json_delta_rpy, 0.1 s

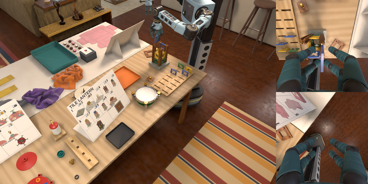R 379 -320 275, 1 0 -100, -31 -95 -1, 36, tips 19 -26 131, 19 26 131, -19 26 131, -19 -25 131. L 453 153 283, 0 0 -100, 49 -87 0, 31, tips 19 24 131, 19 -24 131, -19 -9 127, -19 10 127. Base. Camera 979 1539 1157, -17 -67 -72, -97 26 -1

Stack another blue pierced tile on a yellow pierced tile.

{"left": {"position": {"x": -1.2, "y": 0.7, "z": -5.3}}}
